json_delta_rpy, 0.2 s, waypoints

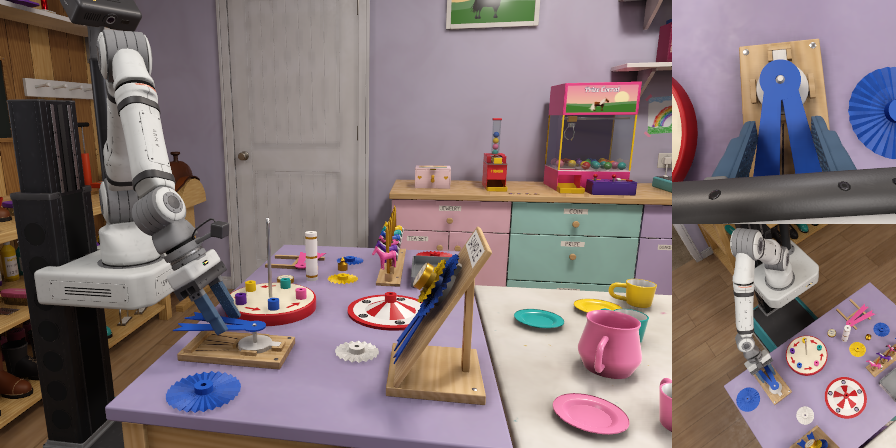R 476 -368 61, 50 0 -87, -1 -100 0, 50. Camera 813 -1141 415, -17 96 -22, 98 17 -1

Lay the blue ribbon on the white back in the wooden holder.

{"arm": {"position": {"x": 0.2, "y": 0.0, "z": -12.0}, "grip": 0.42}}
